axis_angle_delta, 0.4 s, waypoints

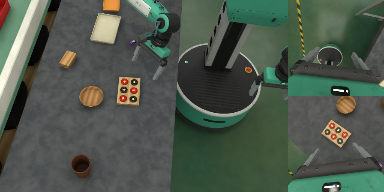R 478 -475 105, 35 -30 -89, -65 -76 0, 110. L 603 -33 213, 0 0 -100, 0 -100 0, 110. Camera 1225 -471 1129, -51 0 -86, -10 99 7

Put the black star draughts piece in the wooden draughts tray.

done
